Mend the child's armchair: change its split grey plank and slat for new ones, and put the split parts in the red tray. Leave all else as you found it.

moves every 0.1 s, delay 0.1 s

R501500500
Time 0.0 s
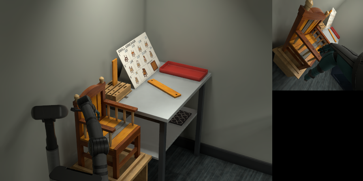C529 R441838766500600500535500594081t513490603i518589604m503590605e458808667

R501498500
R501495500e500496500
R501491500e500491500
R501486500e500485500
R501481500e500481500
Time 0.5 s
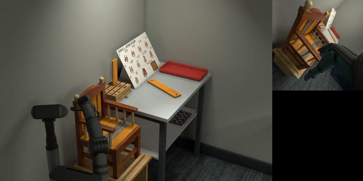C529 R441836766500600500535500594081t513490603i518589604m503590605e458806668

R501476500e500477500
R501472500e500475500
R501468500e500475501
R501469500e500475501
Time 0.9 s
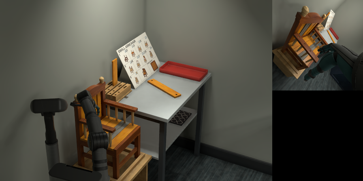C529 R441828766500600500535500594081t513490603i518589604m503590605e458799668

R501472500e500475501
R501475500e500475500
R501475500e500475500
R501476500e500475500
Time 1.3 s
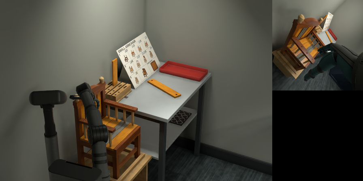C529 R441818766500600500535500594081t513490603i518589604m503590605e458790668

R501475500e500475500
R501476500e500475500
R501474500e500475500
R501474500e500475500
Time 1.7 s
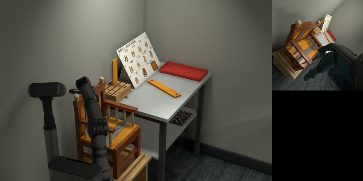C529 R441809766500600500535500594081t513490603i518589604m503590605e458781668

R501475500e500475500
R501474500e500475500
R501475500e500475500
R501475500e500475500
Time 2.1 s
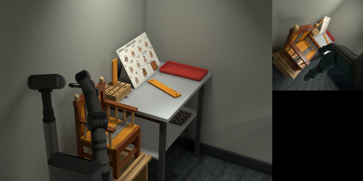C529 R441800766500600500535500594081t513490603i518589604m503590605e458772668

R501475500e500475500
R501475500e500475500
R501474500e500475500
R501475500e500475500
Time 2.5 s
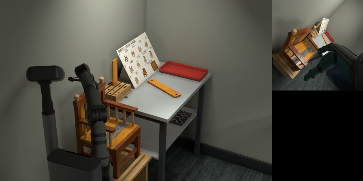C529 R441791766500600500535500594081t513490603i518589604m503590605e458763668

R501475500e500475500
R501475500e500475500
R501475500e500475500
R501474500e500475500
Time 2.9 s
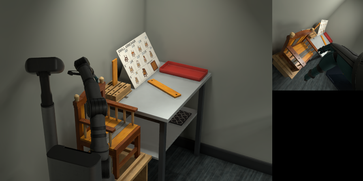C529 R441783766500600500535500594081t513490603i518589604m503590605e458754668

R501475500e500475500
R501474500e500475500
R501475500e500475500
R501474500e500475500
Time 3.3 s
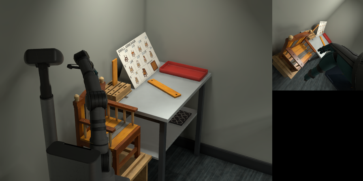C529 R441774766500600500535500594081t513490603i518589604m503590605e458746668

R501476500e500475499
R501479500e500474498
R501484500e500477498
R502489500e500484498
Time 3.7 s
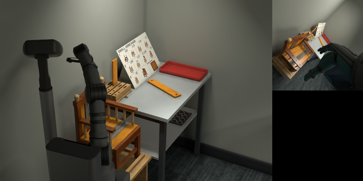C529 R441765766500600500535500594081t513490603i518589604m503590605e458737668

Re500493499
hold
hold
hold
B501498503
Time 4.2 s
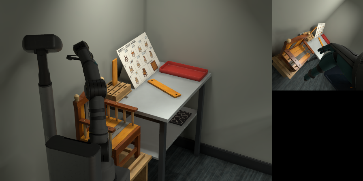C529 R441763766500600500535500594081t513490603i518589604m503590605e458733667

B504493509
B508487518
R503499500 B512482526
B516477533
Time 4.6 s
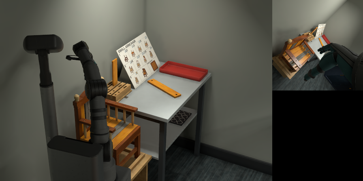C529 R440763766500600500533500594081t513490603i518589604m503590605e460733668

B519471540
B522466547
B526462554
B529458561
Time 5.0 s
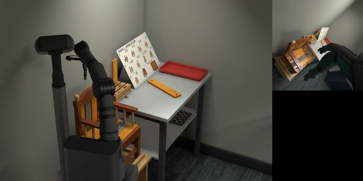C529 R439763767500600500522500597081t513490603i518589604m503590605e468733671

B532454567
B535450572
B538447577
B540444581
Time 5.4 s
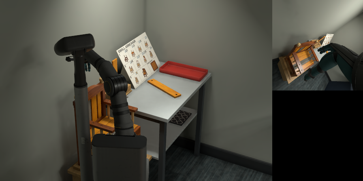C529 R435762767500600500504500600081t513490603i518589604m503590605e481733679

B542442584
B543441586
B544439589
B545438591
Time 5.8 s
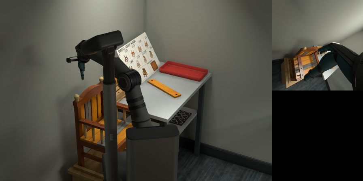C529 R430762767500600500481500598081t513490603i518589604m503590605e496733692

B546438591
B546438591
B545438590
B544439589
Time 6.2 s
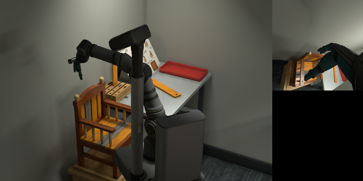C529 R425762765500600500457500590081t513490603i518589604m503590605e507733709

B543441587
B542443584
B540445580
B538447576
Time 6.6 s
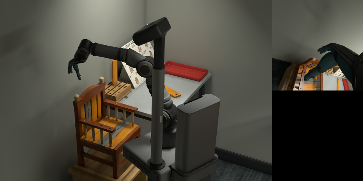C529 R420762763500600500436500577081t513490603i518589604m503590605e514733728

B535450571
B532454566
B529459560
B526463554
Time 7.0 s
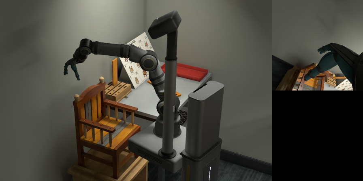C529 R417762760500600500422500563081t513490603i518589604m503590605e516733745

B522467547
B518472540
B515477533
B512482525
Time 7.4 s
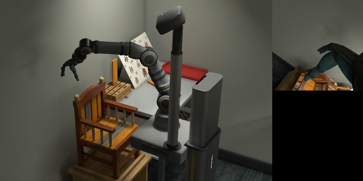C529 R416763758500600500414500551081t513490603i518589604m503590605e516733756

B508488517
B504494509
hold
hold
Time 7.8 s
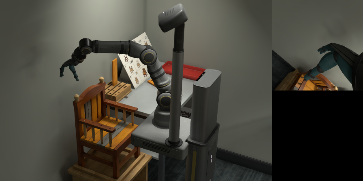C529 R415763757500600500412500547081t513490603i518589604m503590605e515733761

hold
hold
R505507511500504500500t500503501i500497501m500497500
R510516521500509500500t500509501i500491501m500491500
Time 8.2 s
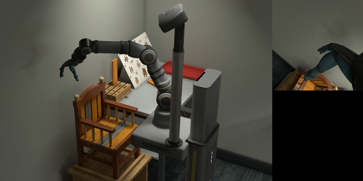C529 R415763756500600500412500547081t513490603i518589604m503590605e515733761

R517527535500515500500t500512501i500489501m500488500
R521535544500520500500t500512500i500488500m500488500
R525541552500523500500t500505500i500498500m500499500
R528544555500524500500t501521499i500487500m500493500
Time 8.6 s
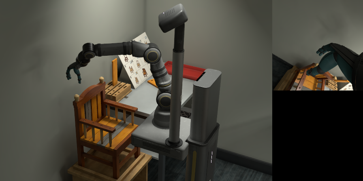C529 R421773768500600500422500563062t513502605i518576605m503577605e520730761

R529545555500524500500t500503500i500499500m500499500
R530545555500524500500t501519498i500488499m500492499
R531546554500525499500t500492500i500504500m500499500
R531546555500524499500i500503500
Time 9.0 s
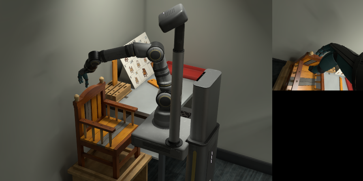C529 R431789788499600500444500583043t513515604i518568605m503573605e525729763

R532546554500524500500t499489500i500506500
R532546553500524500500
R533546552500524500500
R533546552500523499500
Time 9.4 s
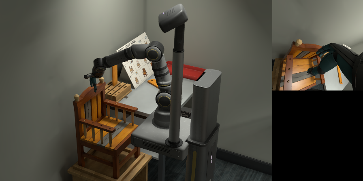C529 R442805807500600500471500596056t513505604i518574606m503573605e524729765

R533546552500523500500
R534546552501523500500
R534546552501524500500
R534546551501523500500
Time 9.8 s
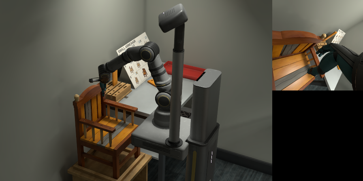C529 R454822825500600500499500600056t513505604i518574605m503573605e518732770

R535546551500524500500
R535546550500523500500
R534544548500523500500
R532541544501521500500
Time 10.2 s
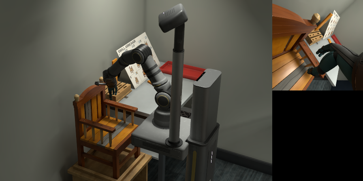C529 R466839843500600499528501596056t513505604i518574605m503573605e508739778

R526534536501517500500
R520525527501513500500
R511514516
hold
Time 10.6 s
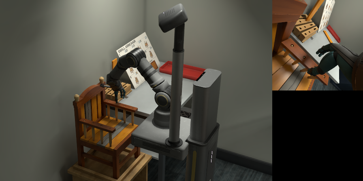C529 R475850855500600500547500588056t513505604i518574605m503573605e501748786

R501501502500501501500
hold
hold
R499507499t500501500i500499500m500499500
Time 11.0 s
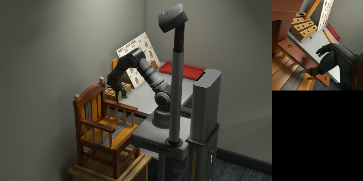C529 R475851856499600500549500587056t513505604i518574605m503573605e500749788

R498515498
R498520498500500499500
R499519499
R500517500
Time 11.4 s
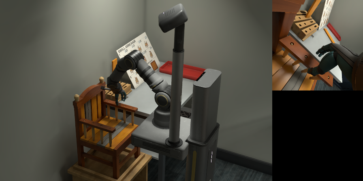C529 R475856856500600500549500587055t513506604i518573605m503573605e498752788

R500515500
R500510500
hold
hold
